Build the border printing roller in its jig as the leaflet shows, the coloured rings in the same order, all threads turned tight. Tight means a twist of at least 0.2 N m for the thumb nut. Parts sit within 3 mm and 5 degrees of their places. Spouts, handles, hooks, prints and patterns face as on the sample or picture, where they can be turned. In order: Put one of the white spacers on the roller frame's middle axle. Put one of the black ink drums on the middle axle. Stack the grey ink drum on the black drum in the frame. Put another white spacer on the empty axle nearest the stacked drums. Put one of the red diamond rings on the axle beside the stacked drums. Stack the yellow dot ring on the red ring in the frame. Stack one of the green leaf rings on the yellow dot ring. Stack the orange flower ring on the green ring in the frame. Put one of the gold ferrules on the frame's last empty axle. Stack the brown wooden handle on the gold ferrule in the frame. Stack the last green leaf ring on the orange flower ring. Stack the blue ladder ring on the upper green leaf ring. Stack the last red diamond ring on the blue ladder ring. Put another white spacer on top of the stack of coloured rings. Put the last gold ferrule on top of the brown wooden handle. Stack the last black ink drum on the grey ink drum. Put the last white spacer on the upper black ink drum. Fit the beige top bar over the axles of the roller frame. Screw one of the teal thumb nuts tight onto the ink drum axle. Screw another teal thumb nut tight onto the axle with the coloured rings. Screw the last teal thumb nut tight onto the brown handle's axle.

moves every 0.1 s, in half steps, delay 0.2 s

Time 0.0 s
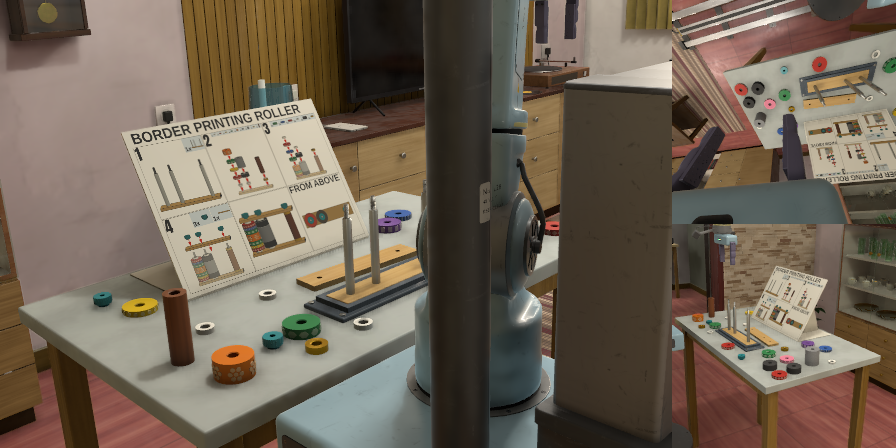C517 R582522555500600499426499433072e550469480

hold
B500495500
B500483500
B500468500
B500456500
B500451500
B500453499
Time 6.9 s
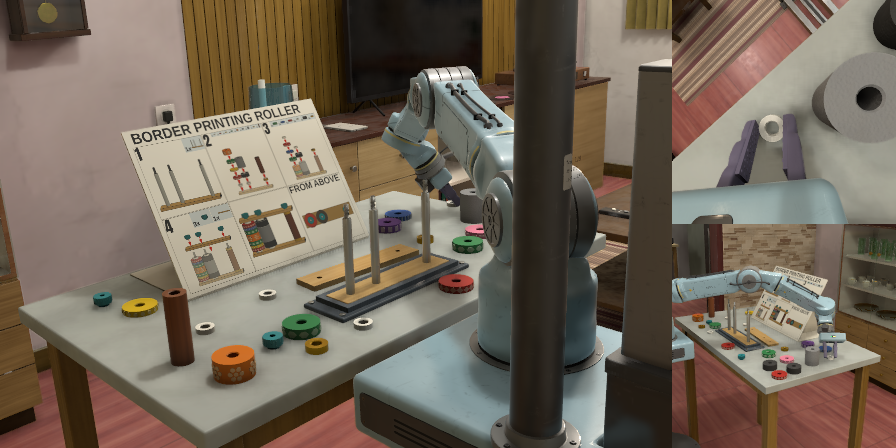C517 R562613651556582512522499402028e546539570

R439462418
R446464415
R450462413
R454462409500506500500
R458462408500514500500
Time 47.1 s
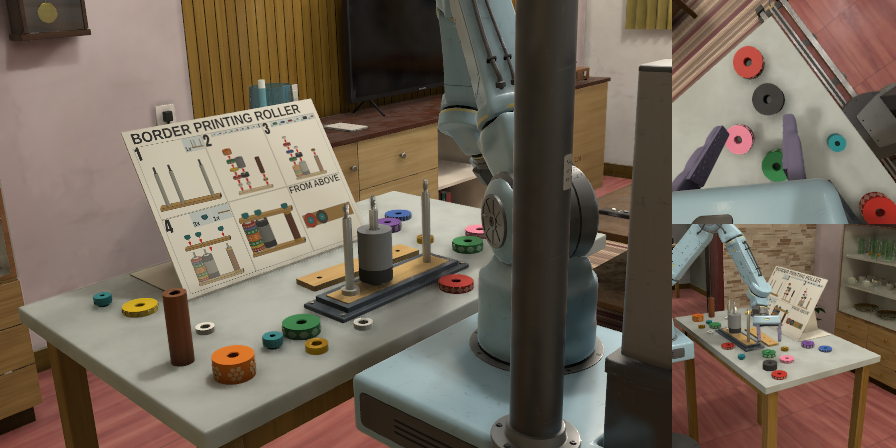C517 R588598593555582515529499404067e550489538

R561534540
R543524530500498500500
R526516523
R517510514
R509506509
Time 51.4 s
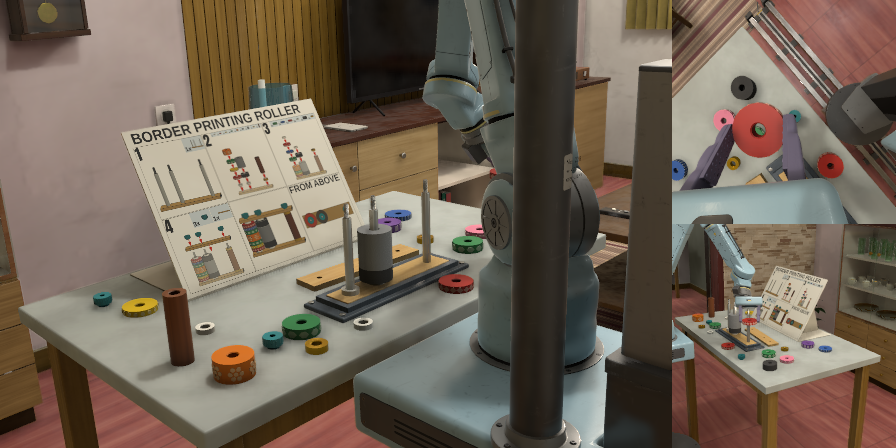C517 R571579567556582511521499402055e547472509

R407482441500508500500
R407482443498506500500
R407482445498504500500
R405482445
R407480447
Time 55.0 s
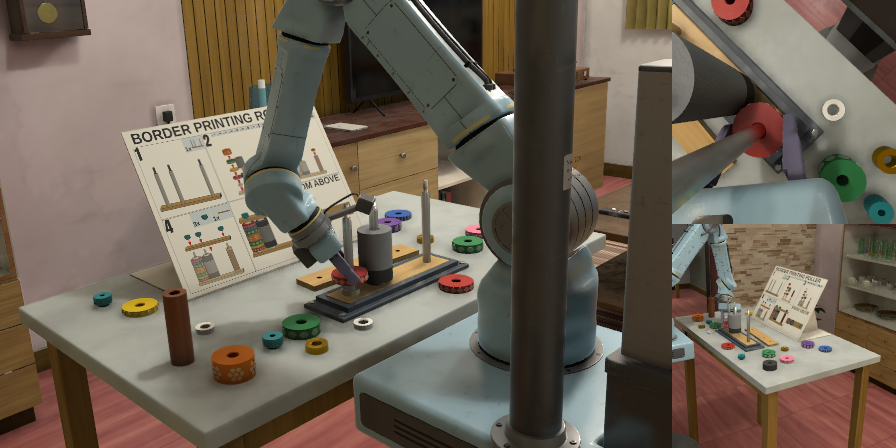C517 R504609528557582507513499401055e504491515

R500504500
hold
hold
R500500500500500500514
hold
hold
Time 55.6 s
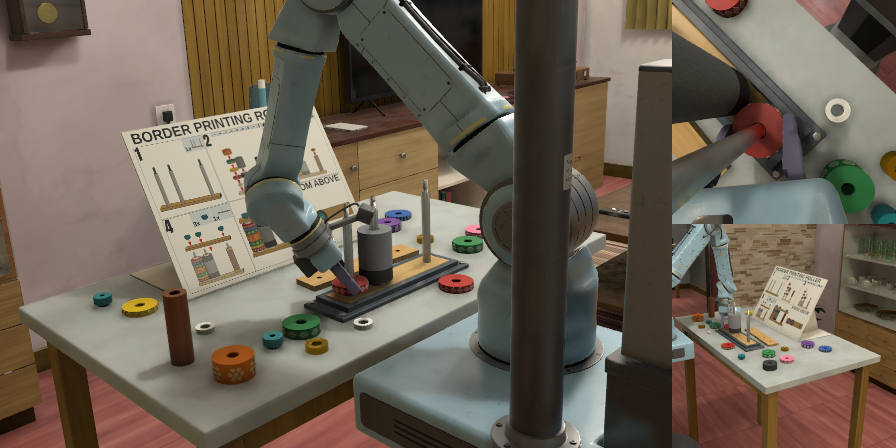C517 R504611528557582507513499401055e503493515

hold
hold
hold
R501498494
R497496488
R479496488
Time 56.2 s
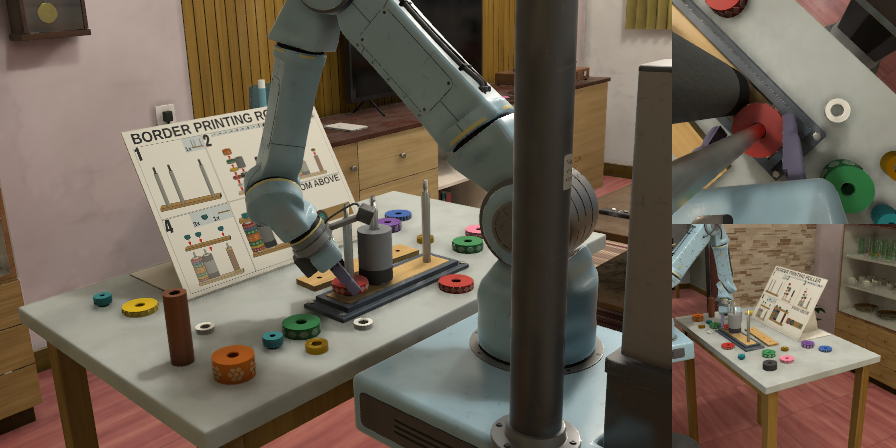C517 R504611527557582507513499401069e503492515

R455496492
R425494491500498500500
R406492491
R398490492500494500500
R394490496500492500500
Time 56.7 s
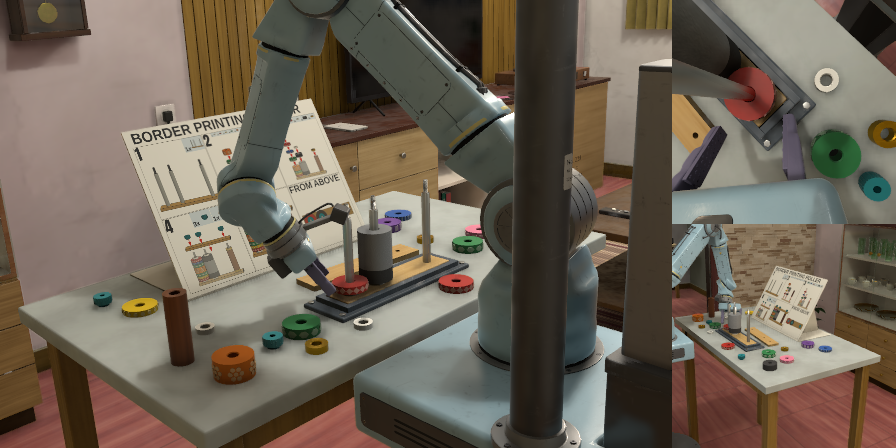C517 R489609525557582508514499401069e498495512

R392490500500490500500
R393494502500488500500
R393496504500488500500
R393496506500488500500
R395496508500488500500
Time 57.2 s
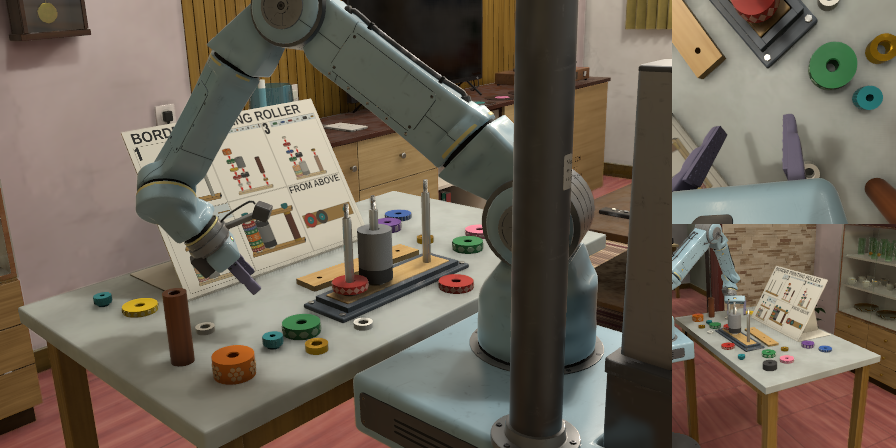C517 R460607525556582513524499403069e486505508

R395496508500488500500
R395496508500488500500
R401498511500490500500
R410500514500492502500
R418502514500492502500
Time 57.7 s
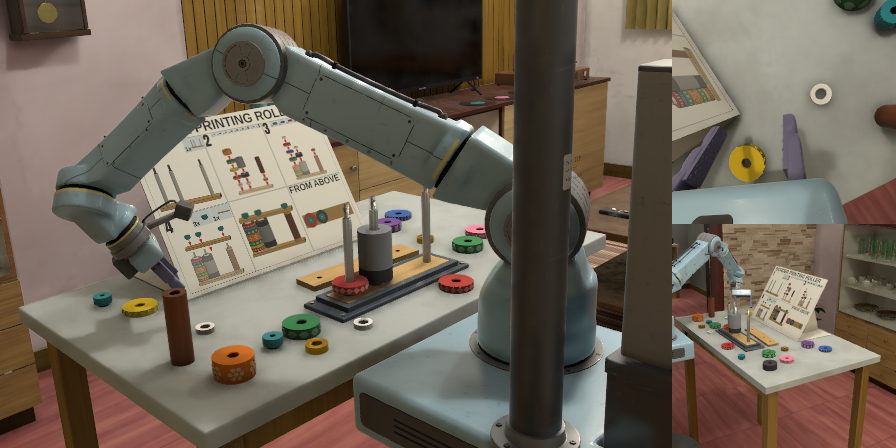C517 R431606527555581519534499406069e472524503

R439502512502494500500
R459504512502496500500
R475504512
R489504511
R497504508
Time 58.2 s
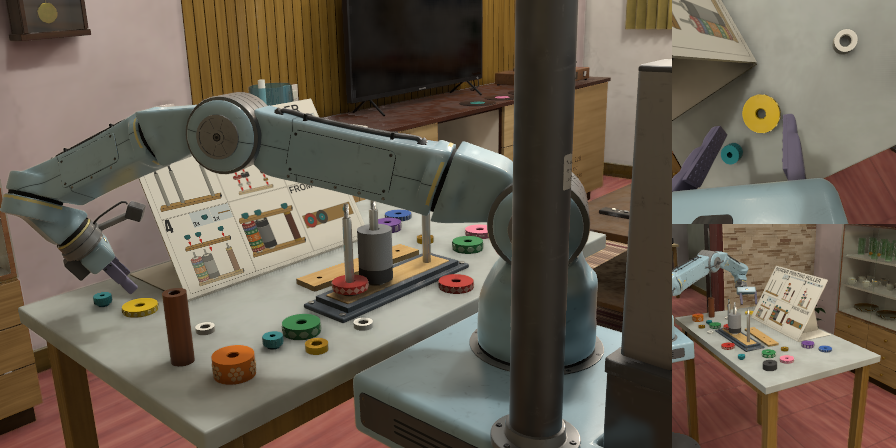C517 R416607530554582522538499408069e464542500

R500502504
hold
hold
hold
R508514505500500500497
R515530507
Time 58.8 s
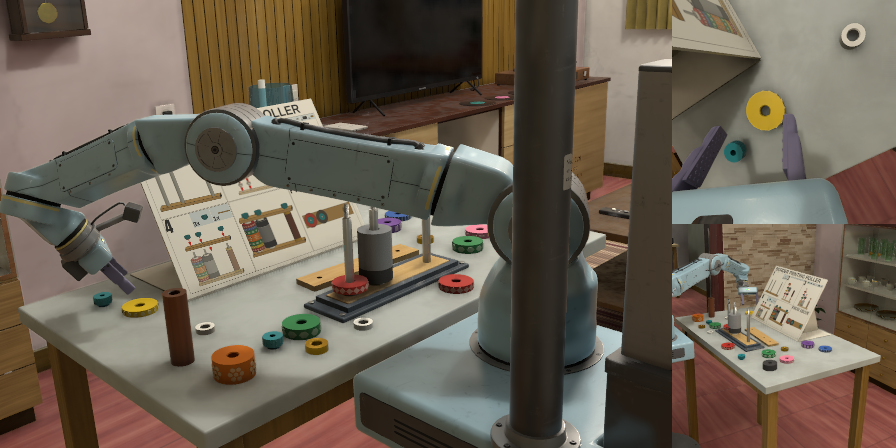C517 R415607531554582522538499408069e464544500

R519540508
R516540505
R512534503
R508526505
R504512502
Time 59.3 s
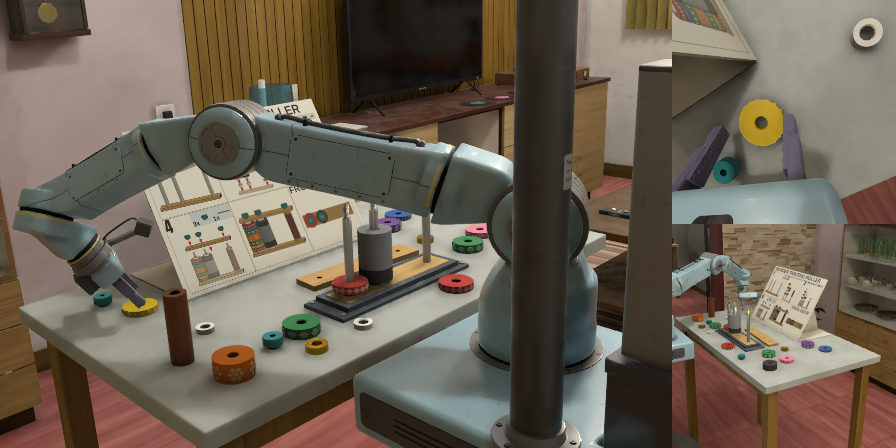C517 R419616533554582522538499408066e465543503

hold
hold
hold
R500500500500500500486
hold
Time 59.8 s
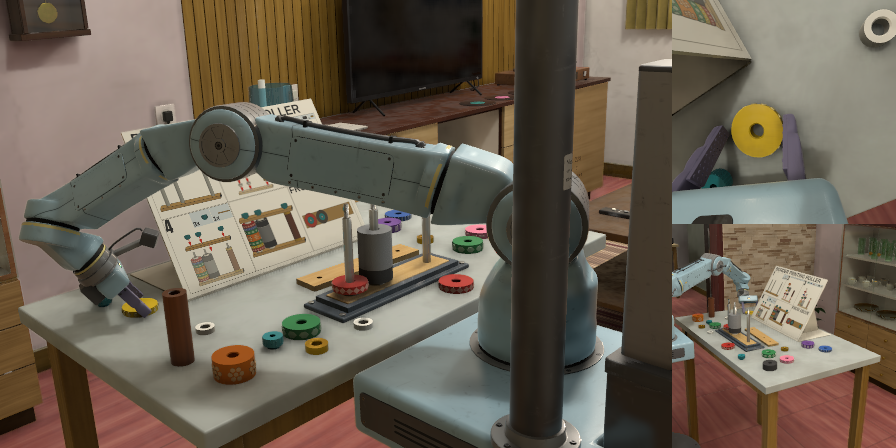C517 R420618533553582522538499408066e465544503

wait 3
R500500500500500500497
hold
hold
R511484495
R523466490
R543450488
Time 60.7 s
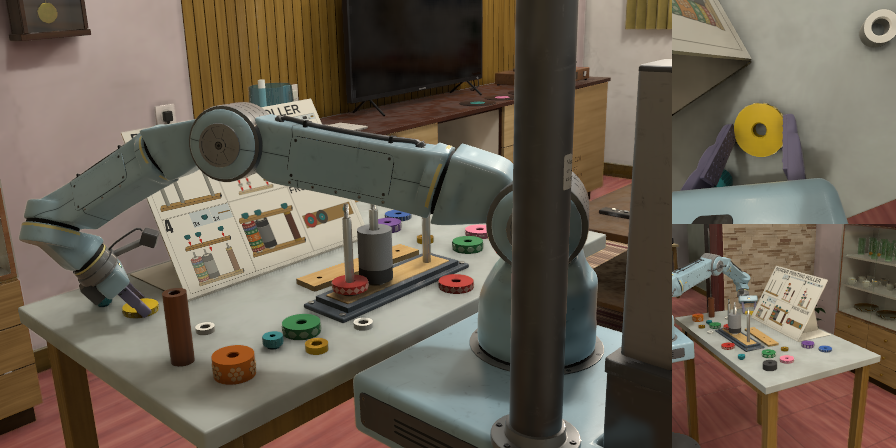C517 R420618533554582522538499408055e466542503

R561446488e543400512
R580442487
R589444490
R595444493
R597444499
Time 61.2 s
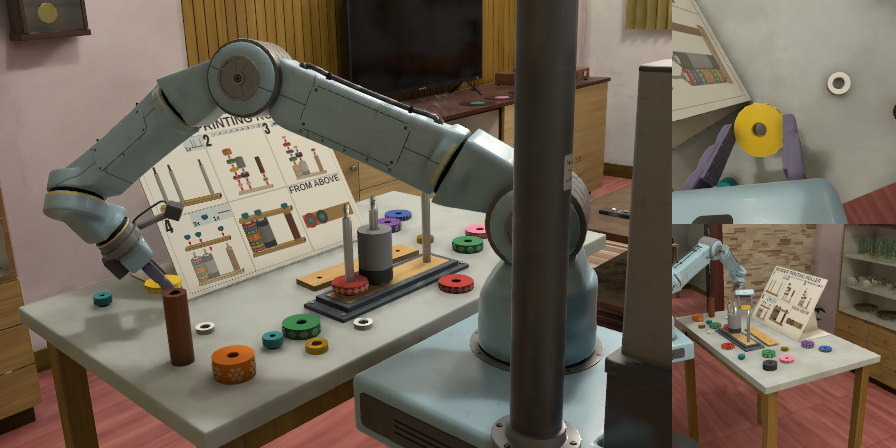C517 R436604530553582522539500408055e478515506

R594444501500502500500
R592444503
R592442505498502498500
R594442507498504498500
R594444507
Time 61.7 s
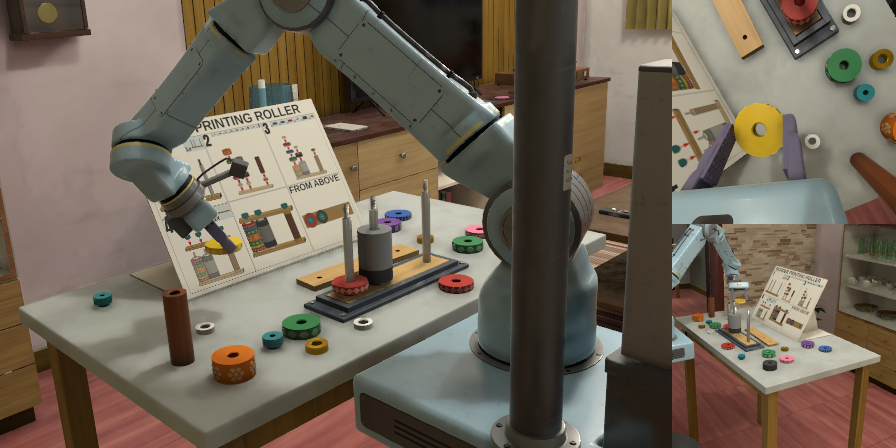C517 R462589529553582522538500408055e498492505

R592446505
R588448502
R580454502
R558470499
R541482496
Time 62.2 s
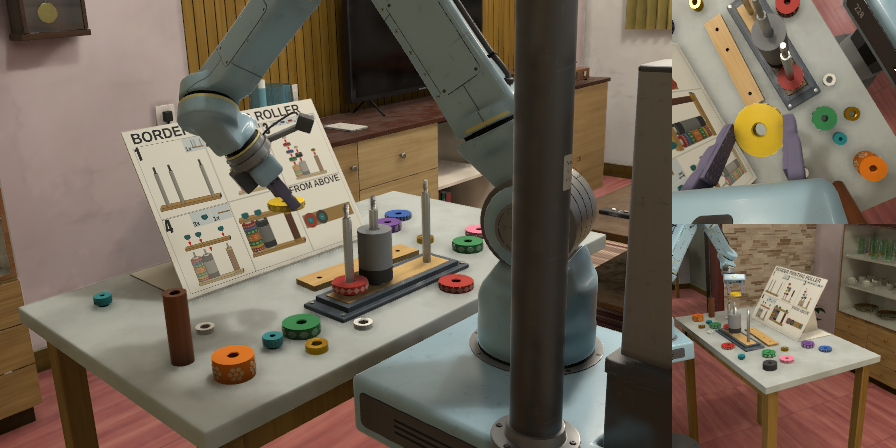C517 R487574531554582521537499407055e519476499

R525492494
R513498493
hold
R500500498
hold
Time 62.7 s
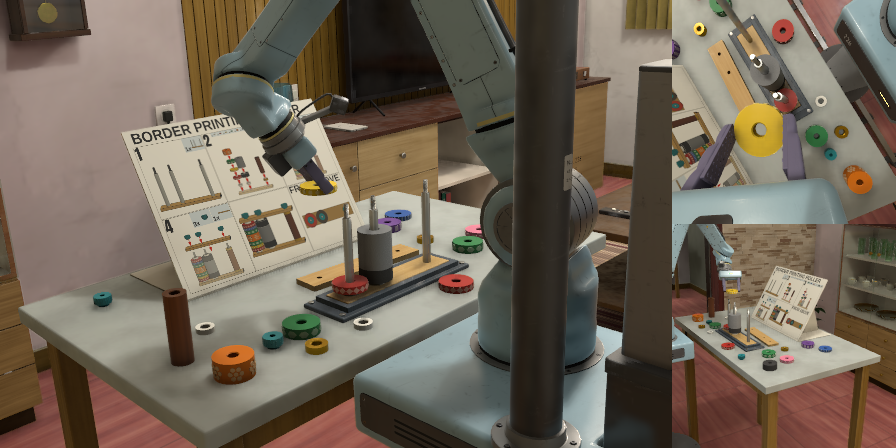C517 R495570529554582520537499407055e524474496

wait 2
R518502500
R538504498
R546514498
R542524500
R526532500
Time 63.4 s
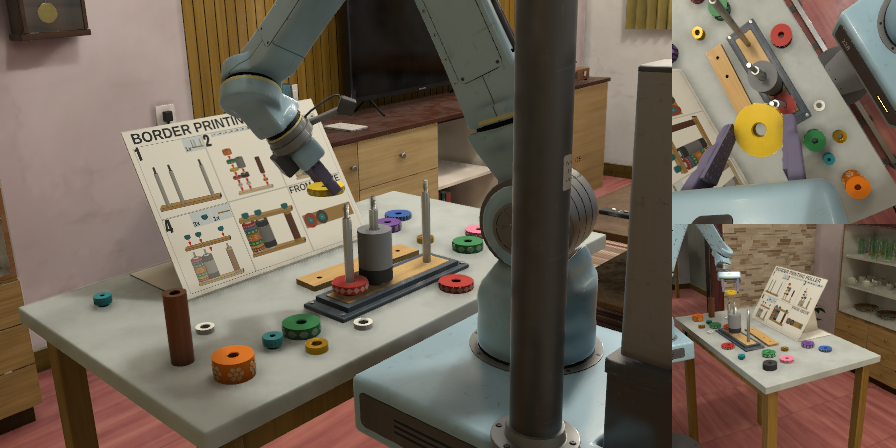C517 R501571529554582520537499407055e528472495

R508534499
R500536500
R500536500
R500544500
R498554500
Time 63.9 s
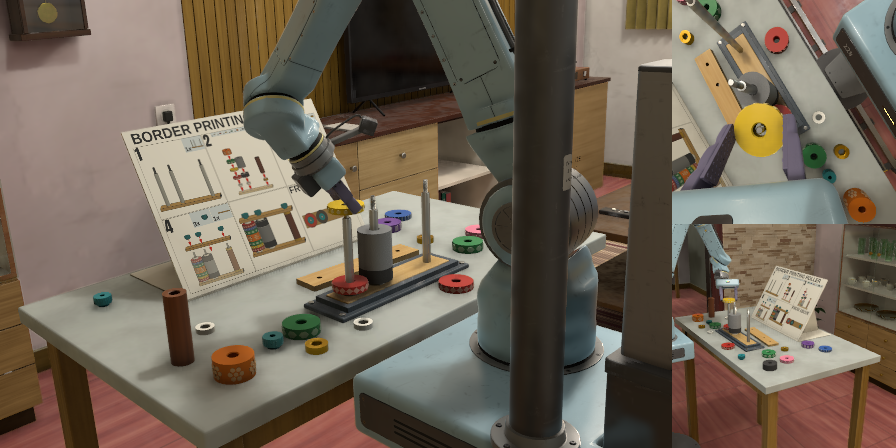C517 R506580529554582520537499407055e524474499

R498566500
R500576500
R500576500
R500570500
R500550500
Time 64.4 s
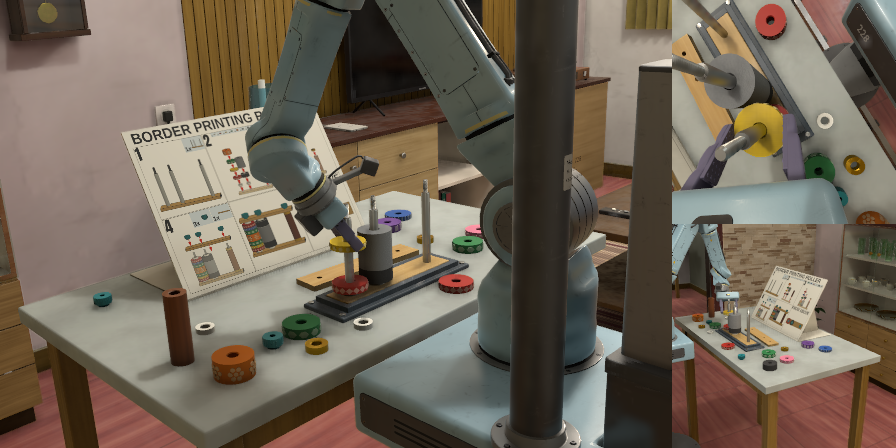C517 R506598529554582520537499407055e511484507

R500532500
R500514500
R500504500
hold
hold
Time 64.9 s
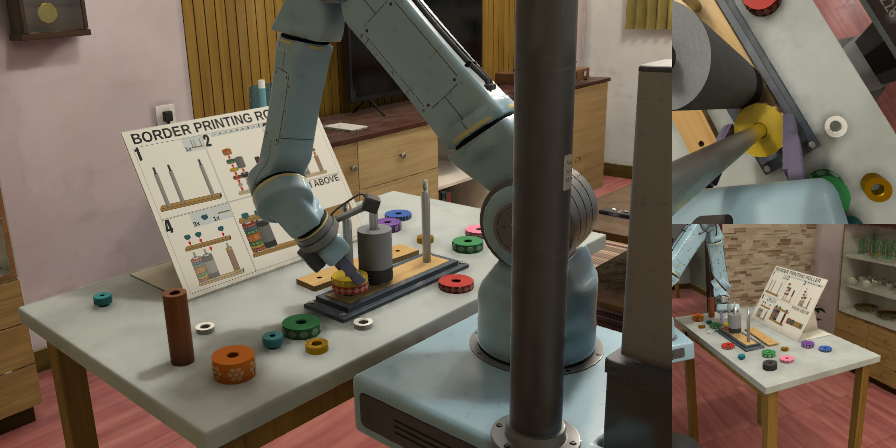C517 R506608529554582520537499407055e505489510

R500500500500500500515
hold
hold
hold
hold
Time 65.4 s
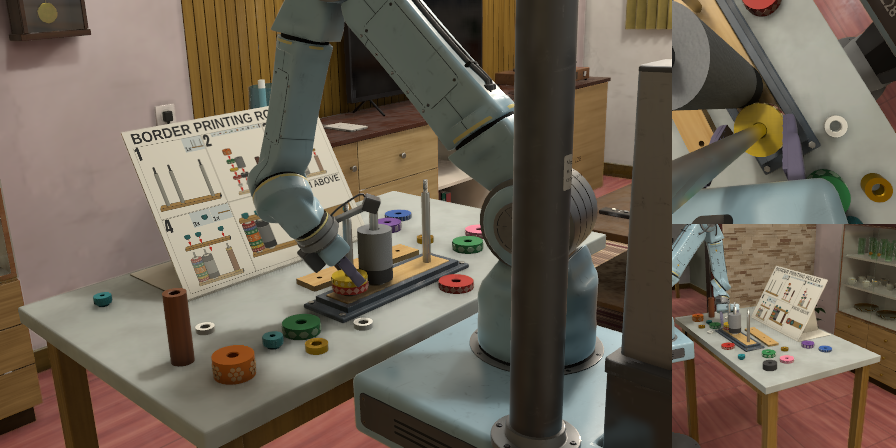C517 R506608529554582520537499407070e505489510

hold
R503498494
R501496488
R482498482
R460498478
R441498462500502500500
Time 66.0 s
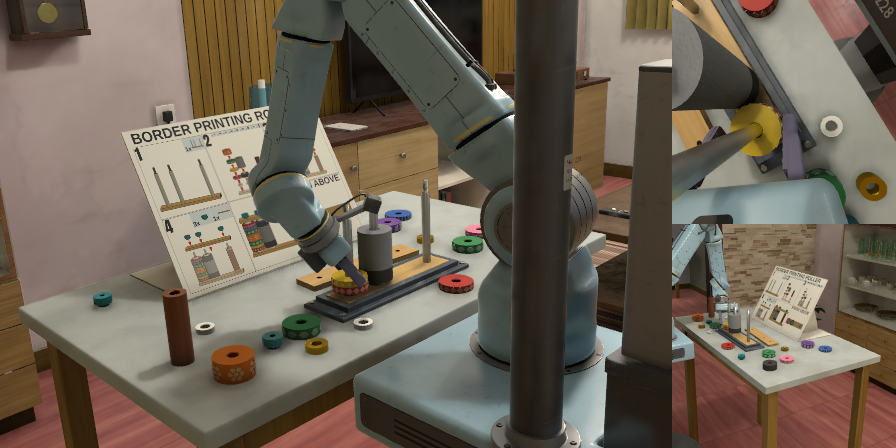C517 R504607526554582520536499407070e504489509

R431496443500504500500
R432494429500506500500
R439494428500506500500
R448494439
R456496456e483510486
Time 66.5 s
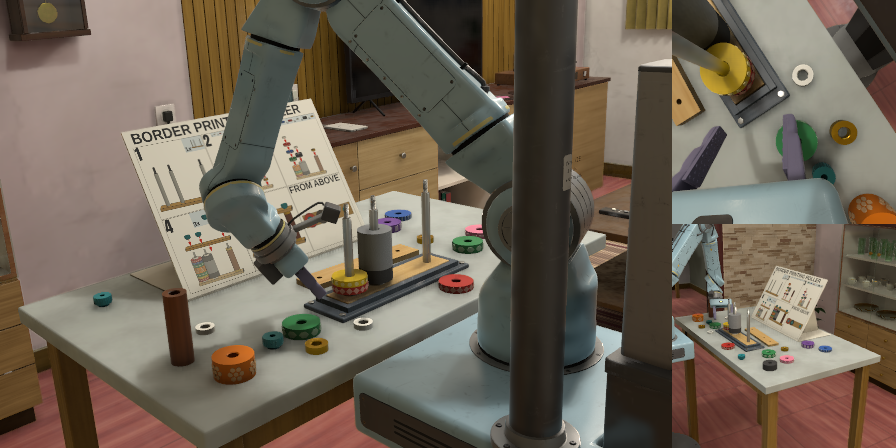C517 R488606511555582519533499406070e497491502

R475498471
R490502481
R499504486
R501504490
hold
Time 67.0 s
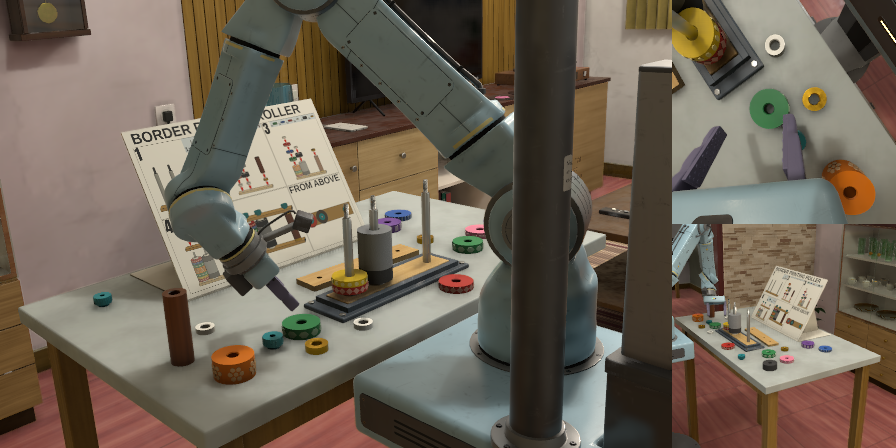C517 R481606503555582518533499406070e494493499

R500502498
hold
hold
hold
R510514503500500500497
R518530506
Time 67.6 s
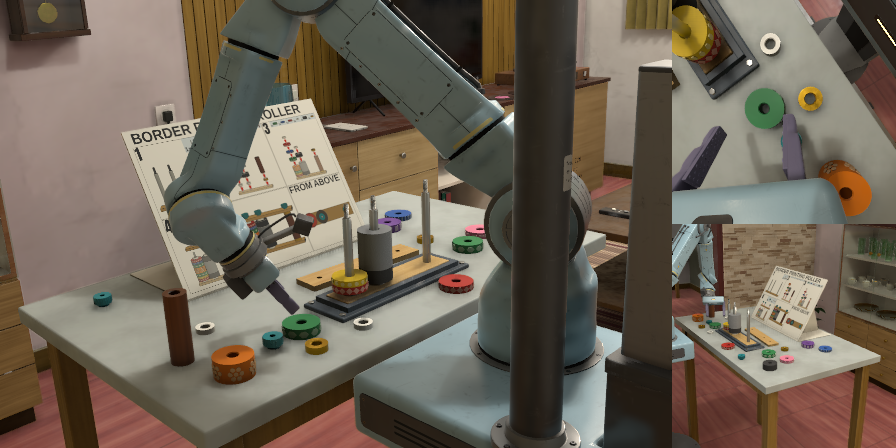C517 R481606502555582518533499406070e493493499

R519540508
R518540506
R514534503
R508524503
R502512502
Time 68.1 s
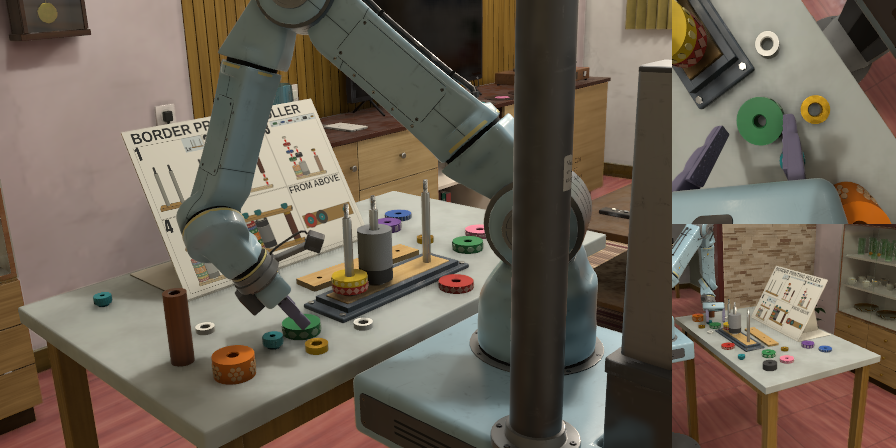C517 R486615503555582518533499405067e489498501

R500504500
hold
R500500500
R500500500500500500486
hold
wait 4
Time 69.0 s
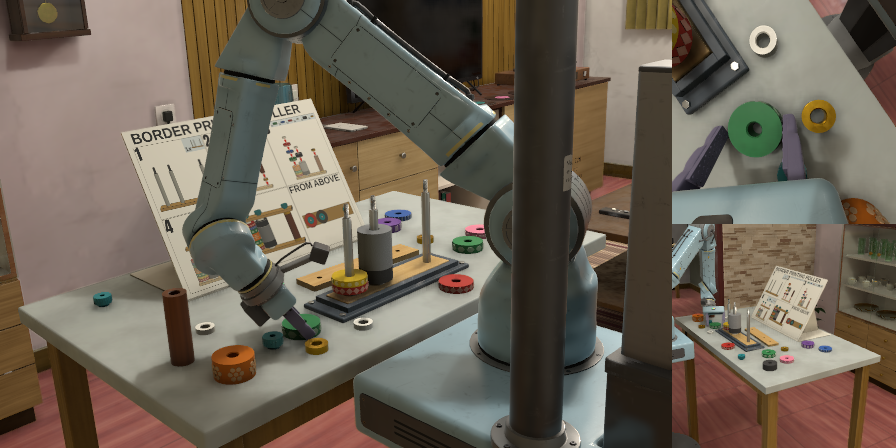C517 R486617504555582518533499405067e488500501

hold
hold
hold
R500500500500500500495
hold
hold
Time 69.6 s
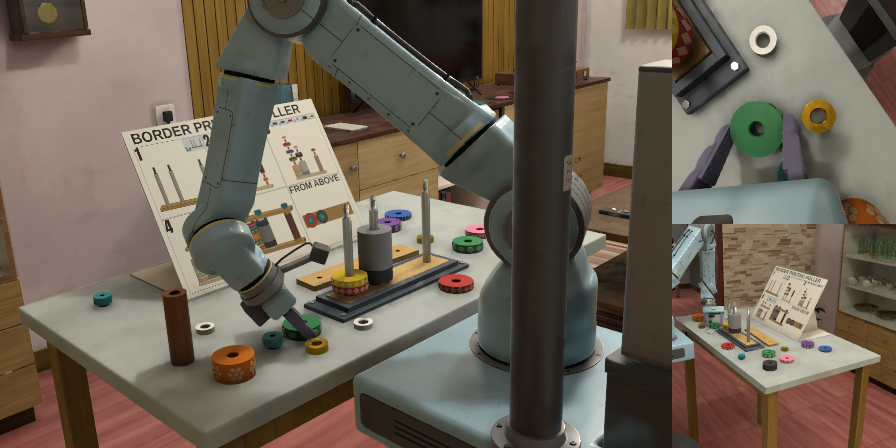C517 R486617504555582518533499405056e488500501

R501482508500498502500
R504462518500496502500
R513436527500492500500
R521416532500488498500
R529408533500484500500
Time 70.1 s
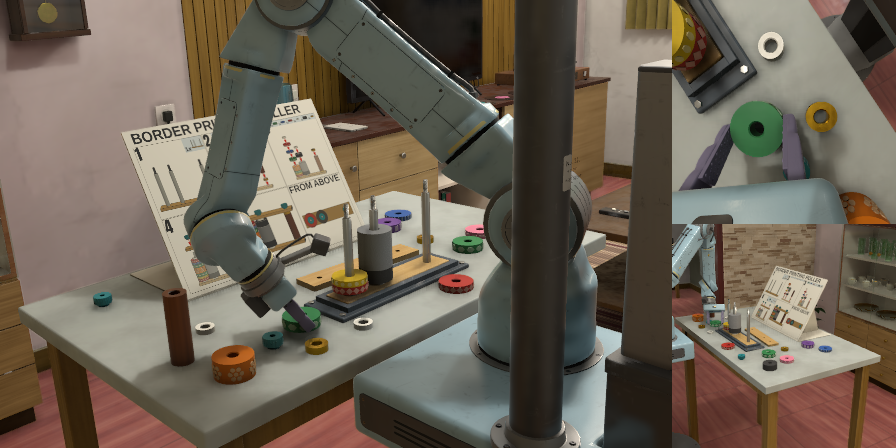C517 R487612506554582519535499406056e495493501

R533404535500482500500
R533404533500484498500
R533406533500484498500
R529414531500486500500
R524426526502488500500
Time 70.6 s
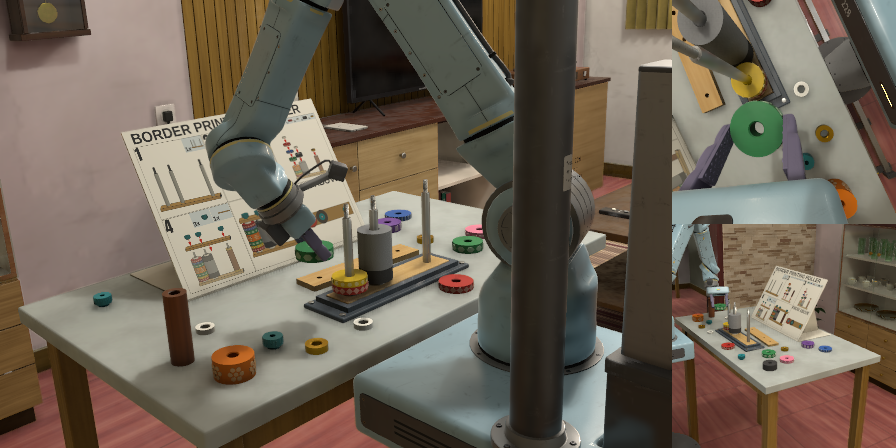C517 R495586516550582527549499413056e519476494

R514446519502492498500
R505464515500496498500
R497482510
R494494503500498500500
hold
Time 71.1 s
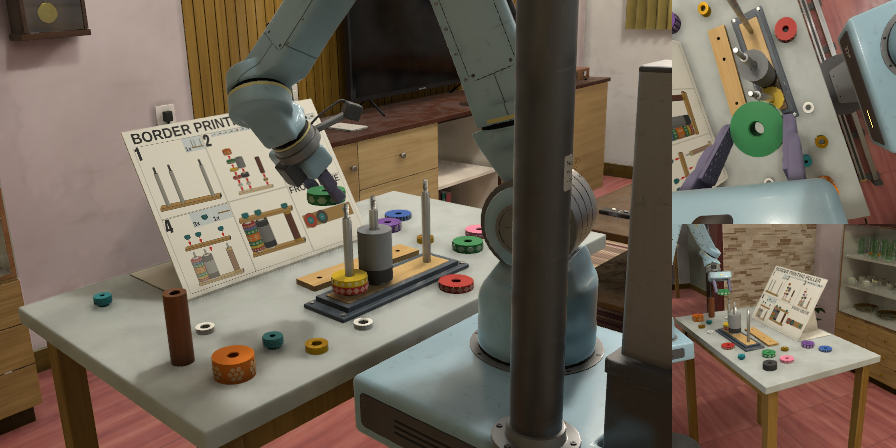C517 R499570522548582531556499417056e530470490

R496500500
hold
hold
hold
R515500513
R528504527
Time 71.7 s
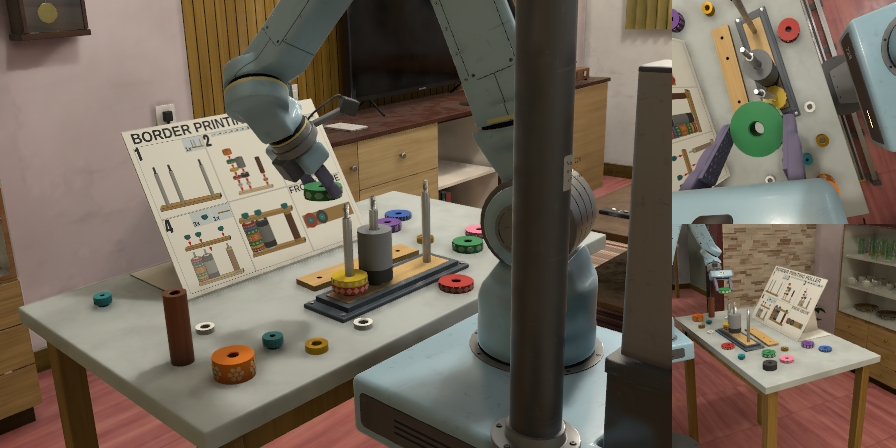C517 R498570522548582532556499417056e530470490

R537510534
R535518531
R524528522
R509536509
R502536502
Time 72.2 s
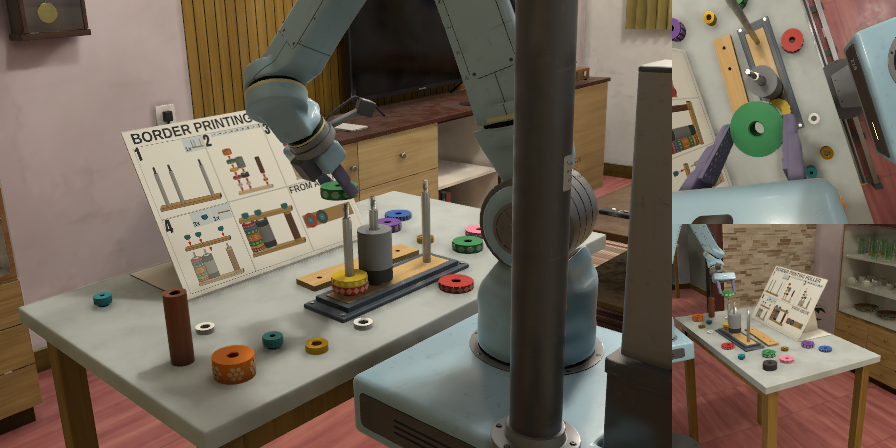C517 R506573529548582532556499417056e531470492

R502536500
R500540500
R498546500
R500560500
R500572500
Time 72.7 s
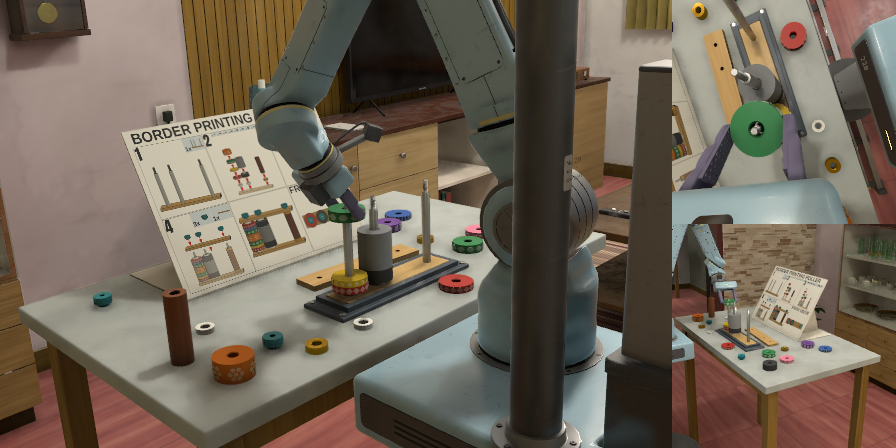C517 R506584529548582532556499417056e523474498

R498574500
R500568500
R500548500
R500530500
R500512500
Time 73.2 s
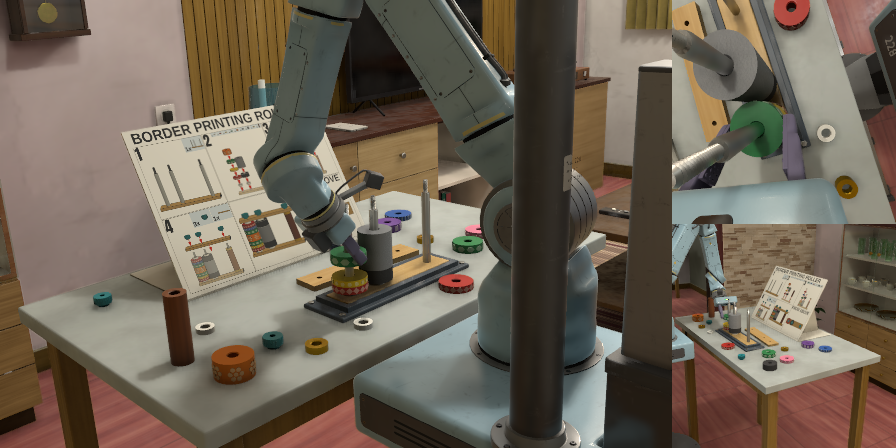C517 R507602529548582532556499417056e509484506

R500504500
hold
hold
R500500500500500500513
hold
hold
